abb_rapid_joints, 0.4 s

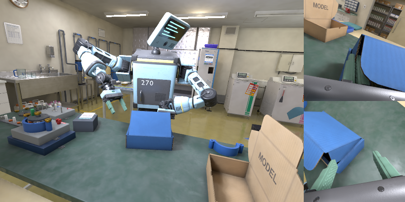R joints 141 46 -147 120 79 -11 21, 488 -172 176, 43 54 -72, 81 -58 5, 75. L joints 81 25 -117 122 -26 -111 115, 448 107 114, 99 10 -10, 11 -99 8, 2. Torso joints 487. Base. Camera 1237 23 449, -96 -3 -27, -4 100 6
T_ROB_R: MoveAbsJ [141.5,46.5,-147.1,119.6,78.9,-11.2,21.0], vmax, fine, tool0;
T_ROB_R: g_MoveTo 74.7;
T_ROB_L: MoveAbsJ [81.2,24.9,-116.8,122.1,-26.3,-111.2,114.8], vmax, fine, tool0;
T_ROB_L: g_MoveTo 2.0;
Set_torso [486.6];
Set_base [0.0,0.0,0.0];

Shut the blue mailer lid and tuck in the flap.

T_ROB_R: MoveAbsJ [136.8,46.3,-135.9,113.8,112.2,-25.4,-14.6], vmax, fine, tool0;
T_ROB_R: g_MoveTo 85.7;
T_ROB_L: MoveAbsJ [81.2,25.0,-116.6,122.1,-26.0,-111.0,114.9], vmax, fine, tool0;
T_ROB_L: g_MoveTo 0.0;
Set_base [0.1,0.1,0.0];
